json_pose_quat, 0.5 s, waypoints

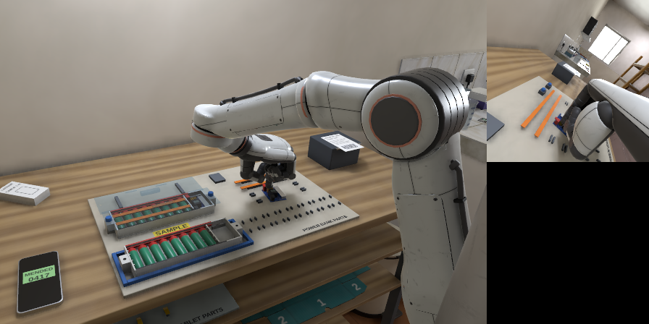R 618 87 861, 16 -21 -96, 34 -91 25, 0, tips 30 63 114, 24 69 177, 9 62 105, -14 57 94, -32 55 85. Base. Camera -213 385 1360, 86 -23 -45, -24 -97 4
{"arm": {"position": [0.618, 0.087, 0.861], "rotation": [0.120, 0.975, 0.179, 0.058], "gripper": 0.000, "thumb": [0.030, 0.063, 0.114], "index": [0.024, 0.069, 0.177], "middle": [0.009, 0.062, 0.105], "ring": [-0.014, 0.057, 0.094], "little": [-0.032, 0.055, 0.085]}, "base": [0.000, 0.000, 0.000]}

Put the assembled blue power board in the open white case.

{"arm": {"position": [0.602, 0.068, 0.888], "rotation": [0.105, 0.910, 0.393, 0.075], "index": [0.024, 0.069, 0.178], "middle": [0.009, 0.062, 0.106], "little": [-0.032, 0.056, 0.085]}}
